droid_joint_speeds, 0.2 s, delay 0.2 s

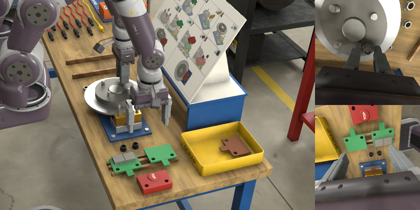R joints 16 20 21 116 0 23 -103, 373 -279 161, 0 0 -100, -100 5 0, 94. L joints -22 30 31 92 -1 26 19, 422 46 105, 0 0 -100, 6 100 1, 31. Torso joints 752. Base. Camera -112 -1325 1070, 35 72 -59, 91 -40 6

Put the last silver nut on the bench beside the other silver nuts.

[0.00, 0.00, 0.00, 0.00, 0.00, 0.00, 0.00, 0.00, -0.01, 0.00, 0.00, 0.00, 0.02, 0.00, -2.07, 0.67, 0.000, 0.000, 0.000, 0.00]
